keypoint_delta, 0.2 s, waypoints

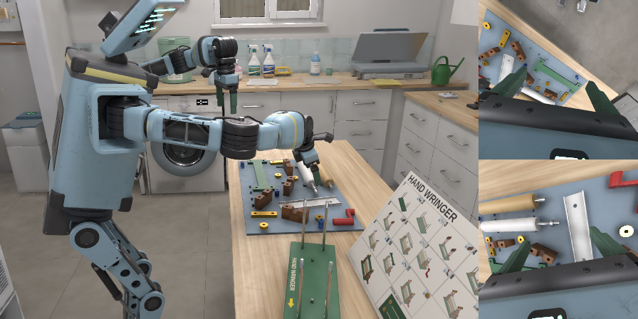R 249 561 1233, 29 91 30, 21 24 -95, 110. L -51 353 1361, 0 100 0, -43 0 90, 110. Base. Camera 689, -1 38 92, 100 1 0

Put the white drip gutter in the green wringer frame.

R506495499510519478512488473 L500500500
